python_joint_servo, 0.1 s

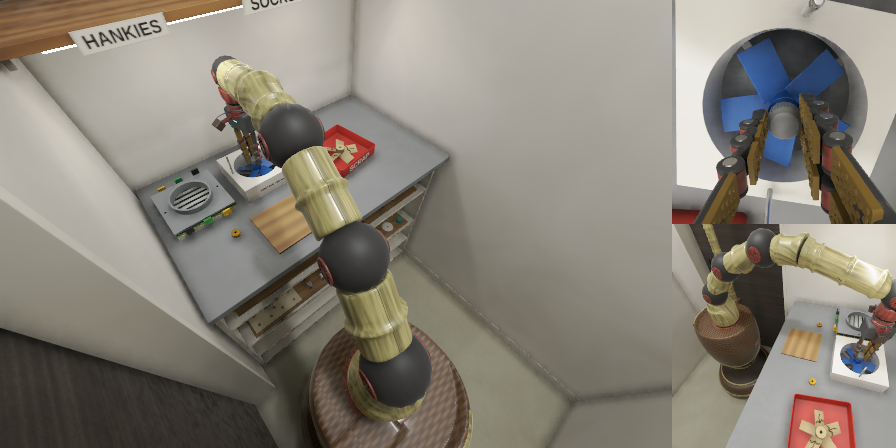R joints 10 43 11 49 0 77 67, 791 -134 885, -1 0 -100, 97 23 -1, 27. Torso joints 29. Base. Camera 36 142 1512, 45 -39 -80, -65 -76 0
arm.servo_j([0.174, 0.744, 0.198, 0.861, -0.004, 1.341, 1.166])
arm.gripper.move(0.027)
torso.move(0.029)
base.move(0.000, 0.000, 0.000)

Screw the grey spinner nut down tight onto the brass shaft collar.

arm.servo_j([0.174, 0.744, 0.198, 0.861, -0.004, 1.341, 1.159])
arm.gripper.move(0.042)
